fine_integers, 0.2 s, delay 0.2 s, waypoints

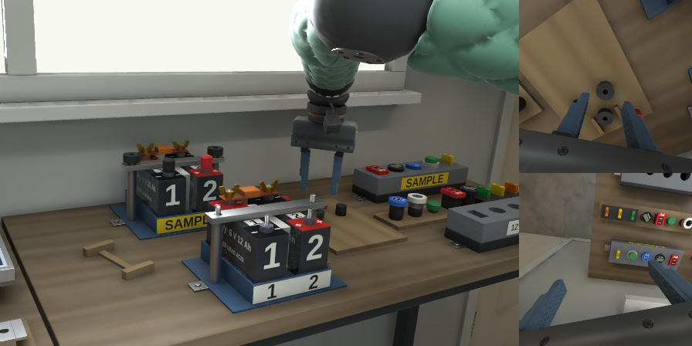R 662 -303 343, 0 0 -100, 0 100 0, 110. L 799 155 73, 0 0 -100, 89 45 0, 44. Base. Camera 251 1044 400, 59 -76 -29, -78 -63 6
66160,-30295,34257,-3,-31389,-9,11000,79884,15528,7313,-16507,-26689,-44,4411,0,0,0

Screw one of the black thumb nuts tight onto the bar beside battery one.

66054,-30160,34336,1,-31407,12,11000,79776,15605,6582,-16538,-26728,-67,4411,42,-24,-11
